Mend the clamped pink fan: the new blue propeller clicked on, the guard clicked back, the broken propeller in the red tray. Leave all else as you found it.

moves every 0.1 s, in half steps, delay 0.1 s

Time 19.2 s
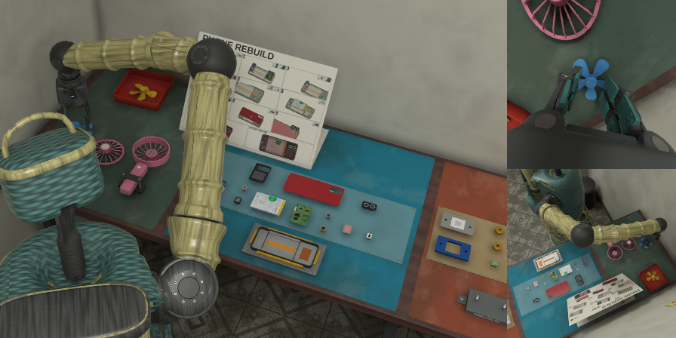C544 R392837634500600500402500479041e491737581

hold
hold
hold
R500500500500500500460
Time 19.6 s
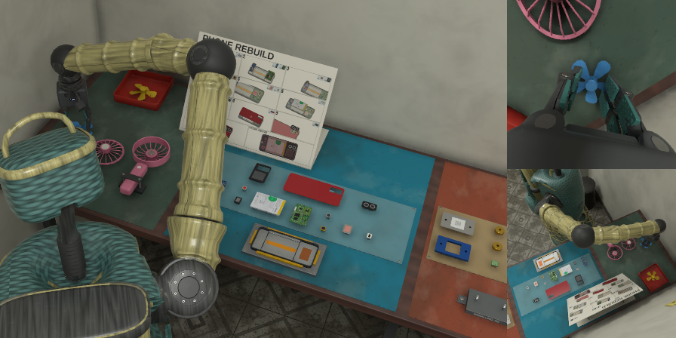C544 R392839634500600500402500479042e491738581

R500500500500500500460
R500500500500500500463
hold
hold
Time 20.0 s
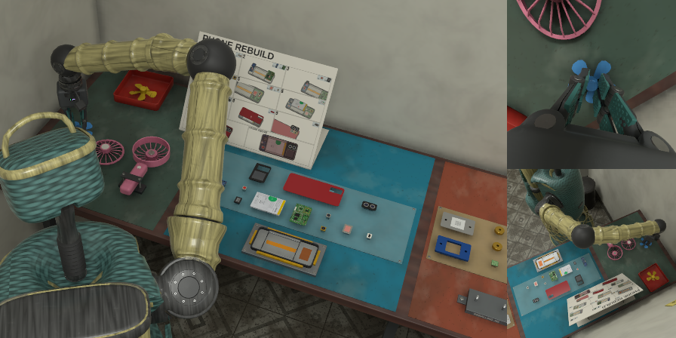C544 R392839634500600500402500479018e491738581

hold
R500486498
R500462498
R502434496e512478485
